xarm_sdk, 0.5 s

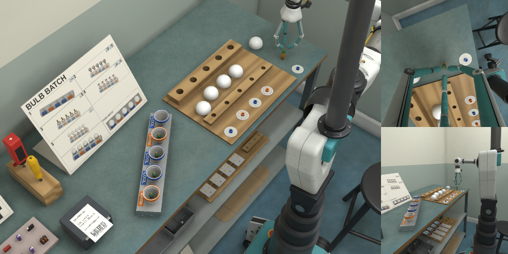R 389 -560 80, 0 0 -100, -59 81 0, 19, tips 0 -16 200, 14 8 199, -14 8 199. Base. Camera -160 900 1488, 35 -50 -79, -82 -57 0
arm.set_servo_cartesian([389.4, -560.3, 79.9, 180.0, -0.2, -143.8])
arm.set_gripper_position(93)
arm.move_thumb(0.0, -15.9, 199.6)
arm.move_index(14.4, 7.7, 199.2)
arm.move_middle(-13.5, 8.0, 199.3)
base.move(0.0, 0.0, 0.0)

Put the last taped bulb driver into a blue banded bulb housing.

arm.set_servo_cartesian([386.8, -560.8, 55.9, 180.0, -0.2, -143.8])
arm.set_gripper_position(95)
arm.move_thumb(0.0, -16.1, 199.7)
arm.move_index(14.7, 7.9, 199.3)
arm.move_middle(-13.8, 8.2, 199.4)
